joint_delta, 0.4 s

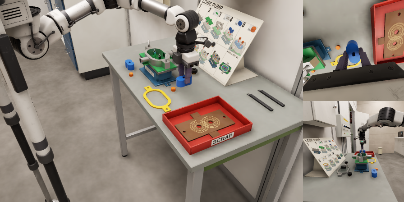R joints 1 107 99 90 73 81 -68, 633 -398 101, 0 0 -100, -34 -94 0, 33. Torso joints 607. Camera -76 -941 633, 56 58 -58, 70 -71 -3

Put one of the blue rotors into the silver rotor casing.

R393519402538482583543468
